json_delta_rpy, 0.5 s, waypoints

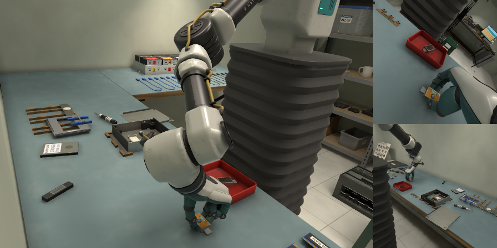R 233 -541 817, 0 0 -100, -5 100 0, 21, tips 15 29 124, 24 65 125, 7 64 125, -10 40 59, -21 40 54. Base. Camera 560 -847 1226, -74 55 -40, 56 82 9

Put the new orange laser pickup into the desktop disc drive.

{"arm": {"position": {"x": 0.6, "y": -0.3, "z": 23.5}, "grip": 0.06, "thumb": {"thumb_x": 1.8, "thumb_y": 19.5, "thumb_z": -5.8}, "index": {"index_x": -1.1, "index_y": -8.7, "index_z": -2.7}, "middle": {"middle_x": -0.6, "middle_y": -10.7, "middle_z": -4.0}, "ring": {"ring_x": -0.9, "ring_y": 1.7, "ring_z": -2.7}, "little": {"little_x": 0.0, "little_y": 1.0, "little_z": -2.0}}}
